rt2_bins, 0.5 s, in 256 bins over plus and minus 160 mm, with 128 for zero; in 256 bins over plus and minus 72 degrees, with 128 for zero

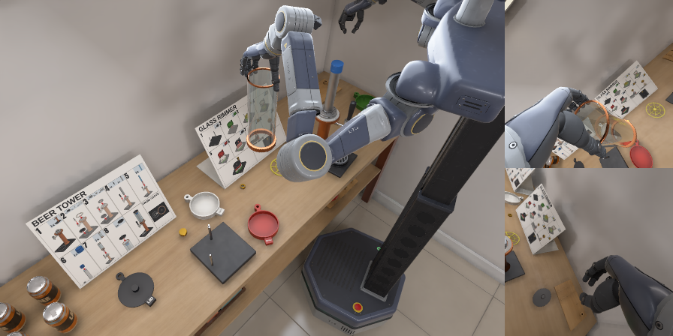R 424 -497 461, 0 0 -100, 94 34 0, 20, tips 15 29 124, 24 65 125, 6 65 125, -10 40 66, -21 39 59. L 467 207 626, 0 1 -100, -93 38 0, 86, tips 14 8 124, 21 -93 125, 4 -94 125, -13 -89 122, -28 -89 109. Base. Camera 84 941 1196, 32 -57 -76, -87 -50 0

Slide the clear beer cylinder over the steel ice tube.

0 128 128 128 128 128 128 202 128 128 128 128 128 128 128 128 128 128 128 128 128 128 128 120 47 175 128 128 109 66 129 129 128 128 128 128 128 128 128 128 128 128 128 128 128 128 128 128
